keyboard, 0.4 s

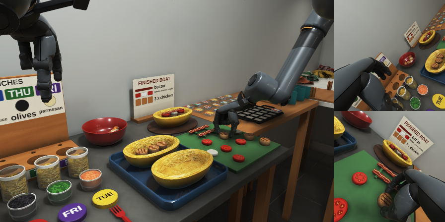R 216 357 847, -2 100 2, -67 -2 75, 17, tips 16 22 123, 25 68 125, 6 44 68, -13 40 60. L -214 93 446, -6 98 16, 29 17 -94, 75, tips 17 -1 124, 28 -93 125, 6 -92 125, -13 -40 66. Base. Camera 392, 0 31 95, 100 -1 0

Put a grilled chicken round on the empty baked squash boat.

R> a1 r44 s1 x15 middle 0 0 -2 ring 0 1 -1 L> x1
